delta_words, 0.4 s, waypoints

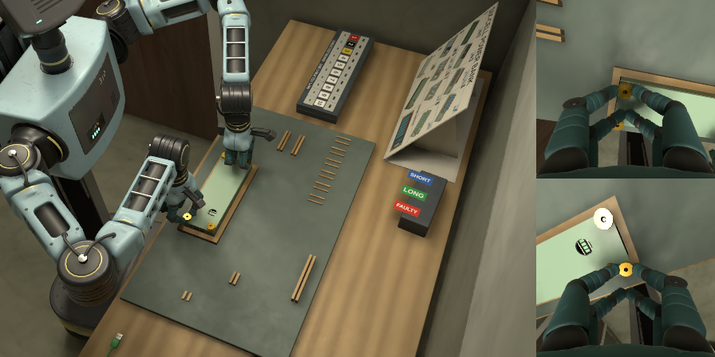R -205 1135 756, -1 100 0, -71 0 -71, 13, tips 19 -14 130, 19 15 131, -19 6 127, -19 -6 127. L -72 1137 913, 0 100 0, -21 0 -98, 13, tips 19 14 130, 19 -15 131, -19 -7 127, -19 6 127. Base. Camera 1199, 0 80 60, 100 0 0

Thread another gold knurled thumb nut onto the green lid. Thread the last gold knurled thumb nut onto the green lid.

R right 18 up 1 away 5 cw 58 close 13t500509497i502483493m500495497r500505497 L right 11 down 1 away 13 cw 59 close 13t500492497i500517493m500506497r500494497
